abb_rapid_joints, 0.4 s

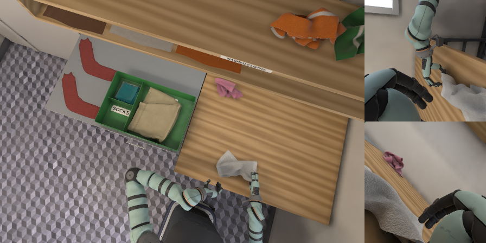R joints 15 20 -13 118 16 -55 34, 544 -171 814, 53 11 -84, 82 17 54, 33, tips 13 17 104, 18 62 105, 3 64 105. L joints 64 52 -42 139 76 -83 11, 432 46 972, 64 -2 -77, 3 100 0, 30, tips 12 -18 105, 18 -61 106, 4 -60 106. Torso joints 191. Base. Camera 452 220 2073, 19 8 -98, 38 -93 0
T_ROB_R: MoveAbsJ [15.0,20.2,-13.5,117.5,16.3,-54.7,34.3], vmax, fine, tool0;
T_ROB_R: g_MoveTo 33.0;
T_ROB_R: Set_thumb [13.1,17.3,104.2];
T_ROB_R: Set_index [17.6,61.7,105.0];
T_ROB_R: Set_middle [3.4,64.0,104.9];
T_ROB_L: MoveAbsJ [63.6,52.3,-42.1,139.1,75.6,-83.2,10.7], vmax, fine, tool0;
T_ROB_L: g_MoveTo 30.2;
T_ROB_L: Set_thumb [12.3,-17.7,104.7];
T_ROB_L: Set_index [18.0,-60.5,105.7];
T_ROB_L: Set_middle [3.6,-60.3,105.6];
Set_torso [191.0];
Set_base [0.0,0.0,0.0];

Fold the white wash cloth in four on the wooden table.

T_ROB_R: MoveAbsJ [14.5,21.7,-12.6,117.7,17.8,-54.0,33.9], vmax, fine, tool0;
T_ROB_R: g_MoveTo 33.6;
T_ROB_R: Set_thumb [12.4,15.9,104.5];
T_ROB_R: Set_index [17.6,62.0,105.5];
T_ROB_R: Set_middle [3.4,62.4,105.6];
T_ROB_L: Set_thumb [12.2,-17.8,104.7];
T_ROB_L: Set_middle [3.5,-60.3,105.7];
